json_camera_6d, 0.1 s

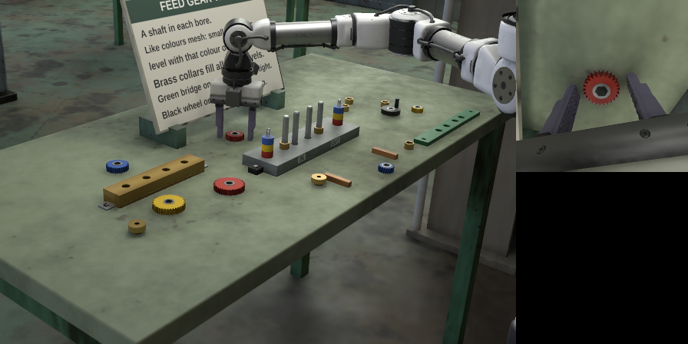R -51 -88 1585, -4 91 40, 99 11 -13, 59. Base. Camera 1411, 4 -91 -41
{"arm": {"position": [-0.051, -0.088, 1.585], "rotation": [0.165, -0.391, 0.906, 0.985, 0.107, -0.133], "gripper": 0.059}, "base": [0.000, 0.000, 0.000]}

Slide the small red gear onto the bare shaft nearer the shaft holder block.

{"arm": {"position": [-0.052, -0.088, 1.585], "rotation": [0.165, -0.394, 0.904, 0.985, 0.106, -0.134], "gripper": 0.022}, "base": [0.000, 0.000, 0.000]}
